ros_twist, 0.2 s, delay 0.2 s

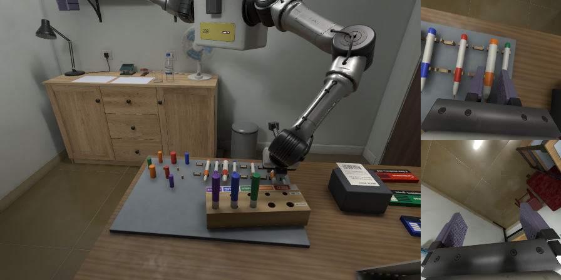R 565 -312 1305, 0 0 -100, 0 100 0, 94. L 319 484 849, -50 -41 -76, -64 77 0, 25. Camera 911 791 1279, -62 -63 -47, -71 70 0

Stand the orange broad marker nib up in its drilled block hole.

right_twist: {linear: {x: 0.000, y: 0.000, z: 0.000}, angular: {x: 0.00, y: 0.00, z: 0.00}}
right_gripper: {position: 0.094}
left_twist: {linear: {x: 0.001, y: 0.001, z: -0.044}, angular: {x: 0.00, y: 0.00, z: 0.00}}
left_gripper: {position: 0.025}
